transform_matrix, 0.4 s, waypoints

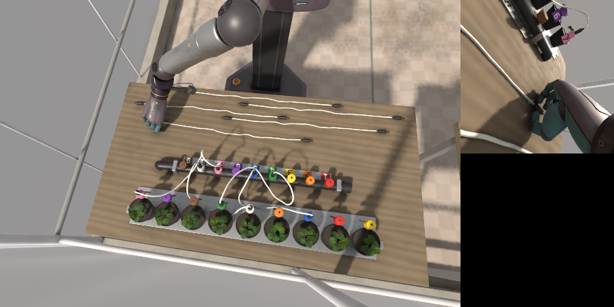R 489 -384 -2, 0 -37 -93, 100 -1 0, 9, tips 17 29 106, 18 65 107, 6 43 74, -10 41 66, -22 39 60. Base. Camera 865 16 909, -30 -11 -95, -15 99 -7
matrix: 0.009 1.000 -0.002 0.489 0.928 -0.009 -0.372 -0.384 -0.372 0.001 -0.928 -0.002; gripper: 0.009; thumb: 0.017 0.029 0.106; index: 0.018 0.065 0.107; middle: 0.006 0.043 0.074; ring: -0.010 0.041 0.066; little: -0.022 0.039 0.060
base: 0.000 0.000 0.000

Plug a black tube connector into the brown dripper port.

matrix: 0.007 1.000 -0.003 0.488 0.928 -0.008 -0.372 -0.384 -0.372 0.000 -0.928 -0.005; gripper: 0.003; thumb: 0.017 0.034 0.106; index: 0.018 0.060 0.108; middle: 0.006 0.043 0.073; little: -0.021 0.039 0.059
